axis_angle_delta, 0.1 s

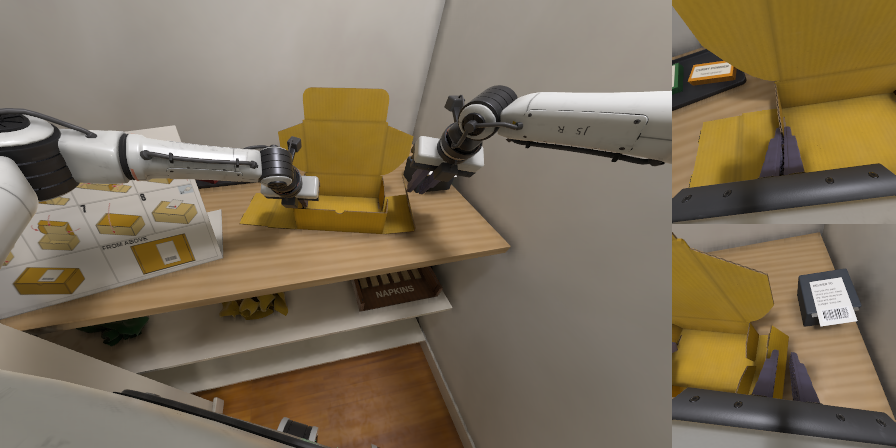R 668 -83 946, 45 17 -88, 12 -98 -13, 21. L 629 227 870, 59 8 -81, 14 -99 0, 3. Base. Head 13 45. Camera 148 17 1296, 69 16 -71, 22 -98 0

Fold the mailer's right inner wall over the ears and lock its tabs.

right position: 1.0 1.3 0.7; rotation: 0.99 0.13 0.00 5.5; gripper: 5.0
left position: -0.2 0.1 -1.0; rotation: -0.14 0.97 -0.21 1.6; gripper: 0.0
base: 0.0 0.0 0.0
